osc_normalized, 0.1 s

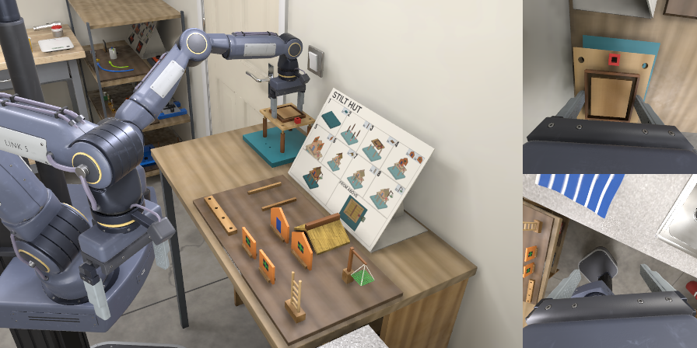R 290 -402 304, 0 0 -100, -50 -87 0, 110. L 509 577 132, 0 1 -100, -86 -52 0, 88. Base. Camera 511 -907 827, -5 84 -54, 100 6 0

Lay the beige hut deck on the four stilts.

[0.000, 0.000, 0.000, 0.000, 0.000, 0.000, -1.00, 0.001, -0.001, -0.008, 0.000, 0.000, 0.000, -0.42, 0.000, 0.000, 0.000]
